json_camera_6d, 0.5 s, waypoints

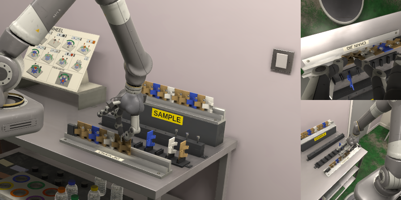R -97 120 1840, -20 87 44, -58 -47 67, 18, tips 0 -21 175, 30 125 157, 0 20 177, -30 125 157. Base. Camera 775, 8 -95 -29
{"arm": {"position": [-0.097, 0.120, 1.840], "rotation": [-0.792, 0.125, -0.597, -0.578, -0.470, 0.667], "gripper": 0.018, "thumb": [0.000, -0.021, 0.175], "index": [0.030, 0.125, 0.157], "middle": [0.000, 0.020, 0.177], "ring": [-0.030, 0.125, 0.157]}, "base": [0.000, 0.000, 0.000]}

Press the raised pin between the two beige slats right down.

{"arm": {"position": [-0.098, 0.141, 1.844], "rotation": [-0.793, 0.125, -0.597, -0.577, -0.468, 0.669], "gripper": 0.018, "thumb": [0.000, -0.022, 0.176], "index": [0.030, 0.125, 0.157], "middle": [0.000, 0.020, 0.178], "ring": [-0.030, 0.125, 0.157]}, "base": [0.000, 0.000, 0.000]}
